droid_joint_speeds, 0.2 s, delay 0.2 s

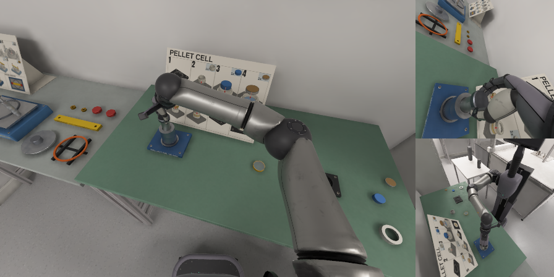R joints 91 6 96 75 -114 -66 39, 558 167 150, 1 0 -100, 83 56 1, 35, tips 13 15 105, 19 62 105, 5 63 105, -8 36 47. Torso joints 776. Base. Camera 127 1 582, 62 1 -79, 2 -100 0

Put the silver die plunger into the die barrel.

[-0.12, 0.00, 0.05, 0.00, -0.12, -0.01, -0.01, 0.75, 0.000, 0.000, 0.000, 0.000, 0.000, 0.000, 0.000, 0.000, 0.000, 0.000, 0.000, 0.000, 0.014, 0.000, 0.000, 0.00]
